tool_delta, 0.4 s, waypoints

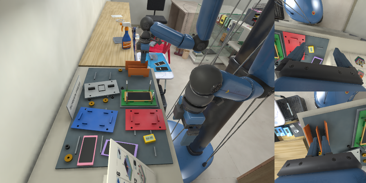R 68 473 820, 0 100 -1, 6 -1 -100, 16. L 185 431 284, 0 100 0, 6 0 -100, 94. Base. Camera 593, 4 68 74, 100 -6 0

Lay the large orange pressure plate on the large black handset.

R508451507501500500500 L500500500 B500500500
